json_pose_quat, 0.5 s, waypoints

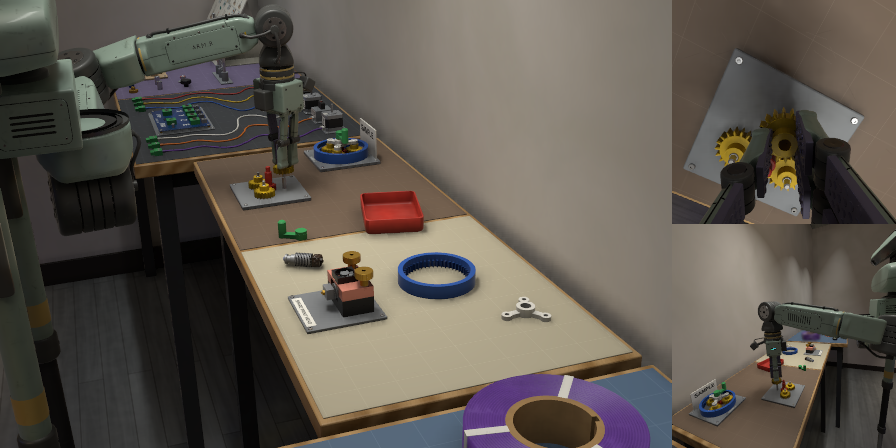R 577 317 74, 0 0 -100, 47 -88 0, 16. Base. Camera 248 -1211 592, 25 89 -39, 96 -29 -4
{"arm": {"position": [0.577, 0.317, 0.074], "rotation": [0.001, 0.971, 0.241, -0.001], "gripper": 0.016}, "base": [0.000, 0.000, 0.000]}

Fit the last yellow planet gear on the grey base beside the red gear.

{"arm": {"position": [0.577, 0.317, 0.045], "gripper": 0.009}}
